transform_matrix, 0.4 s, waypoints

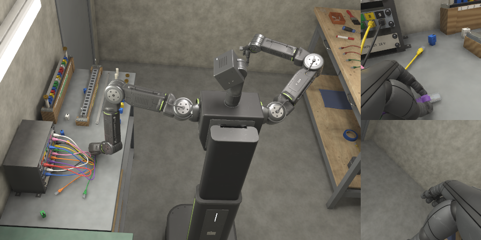R 545 -159 354, 0 0 -100, 100 0 0, 81, tips 13 -10 103, 18 89 104, 3 90 105, -11 90 102, -24 88 86. L 152 634 15, 55 5 -83, 6 -100 -2, 4, tips 13 -26 104, 13 -50 106, 6 -37 58, -8 -34 52, -18 -33 47. Base. Camera -1159 343 1588, 70 -7 -71, -2 -100 8
right matrix: 0.001 1.000 -0.002 0.545 1.000 -0.001 -0.001 -0.159 -0.001 -0.002 -1.000 0.354; gripper: 0.081; thumb: 0.013 -0.010 0.103; index: 0.018 0.089 0.104; middle: 0.003 0.090 0.105; ring: -0.011 0.090 0.102; little: -0.024 0.088 0.086
left matrix: 0.834 0.059 0.549 0.152 0.039 -0.998 0.047 0.634 0.551 -0.018 -0.834 0.015; gripper: 0.004; thumb: 0.013 -0.026 0.104; index: 0.013 -0.050 0.106; middle: 0.006 -0.037 0.058; ring: -0.008 -0.034 0.052; little: -0.018 -0.033 0.047
base: 0.000 0.000 0.000

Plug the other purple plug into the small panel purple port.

right matrix: 0.002 1.000 -0.001 0.545 1.000 -0.002 0.000 -0.159 0.000 -0.001 -1.000 0.354
left matrix: 0.826 0.089 0.556 0.151 0.187 -0.975 -0.122 0.637 0.531 0.205 -0.822 0.014; gripper: 0.000; thumb: 0.013 -0.031 0.103; index: 0.014 -0.042 0.104; middle: 0.006 -0.036 0.058; ring: -0.008 -0.035 0.051; little: -0.018 -0.034 0.046
